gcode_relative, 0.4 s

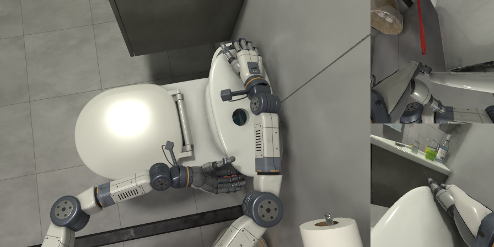R 656 -435 717, 42 19 -89, 90 -22 37, 0, tips 65 95 80, 23 78 104, 5 84 111, -13 79 105, -31 67 90. L 336 -380 728, 7 -94 34, 40 34 85, 96, tips 15 12 123, 20 -104 125, 9 -101 126, -13 -107 122, -28 -104 102. Camera 330 -210 1583, 18 -5 -98, -18 -98 2

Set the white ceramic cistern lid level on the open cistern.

T1 G91 G1 X3.3 Y0.9 Z-1.0 A1.2 B2.1 C0.4 S0.0
T1 M100 (index) -0.5 2.0 1.6
T1 M100 (little) -0.1 1.4 1.0
T2 G91 G1 X-5.4 Y0.0 Z-4.0 A0.6 B0.3 C-0.7 S77.7
T2 M100 (index) 0.4 1.3 0.6
T2 M100 (middle) -2.0 -4.7 1.2
